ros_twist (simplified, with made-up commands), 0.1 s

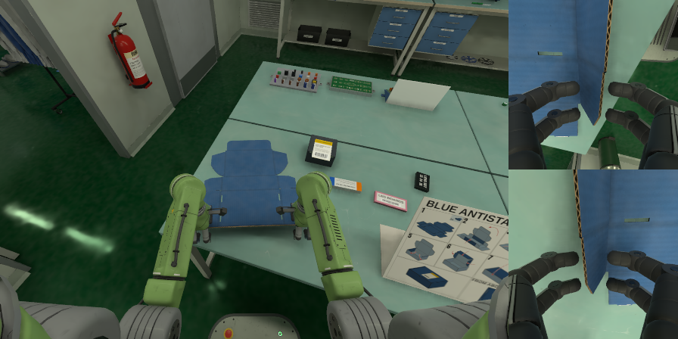R 435 -159 863, 0 0 -100, 100 3 0, 30, tips 18 -23 131, 18 23 130, -18 23 130, -18 -23 130. L 422 175 865, 0 0 -100, -100 -4 0, 31, tips 18 24 131, 18 -23 131, -18 -23 131, -18 23 131. Base. Head 0 52. Camera 108 0 1605, 62 0 -79, 0 -100 0

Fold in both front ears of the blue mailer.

right_twist: {linear: {x: 0.000, y: 0.000, z: 0.000}, angular: {x: 0.00, y: 0.00, z: 0.00}}
right_gripper: {position: 0.029}
right_thumb: {thumb_x: 0.000, thumb_y: 0.000, thumb_z: 0.000}
right_index: {index_x: 0.000, index_y: 0.000, index_z: 0.000}
right_middle: {middle_x: 0.000, middle_y: 0.000, middle_z: 0.000}
right_ring: {ring_x: 0.000, ring_y: 0.000, ring_z: 0.000}
left_twist: {linear: {x: 0.000, y: 0.000, z: 0.000}, angular: {x: 0.00, y: 0.00, z: 0.00}}
left_gripper: {position: 0.028}
left_thumb: {thumb_x: 0.000, thumb_y: 0.000, thumb_z: 0.000}
left_index: {index_x: 0.000, index_y: 0.000, index_z: 0.000}
left_middle: {middle_x: 0.000, middle_y: 0.000, middle_z: 0.000}
left_ring: {ring_x: 0.000, ring_y: 0.000, ring_z: 0.000}
cmd_vel: {linear: {x: 0.000, y: 0.000}, angular: {z: 0.00}}
head: {pan: 0.00, tilt: 0.00}
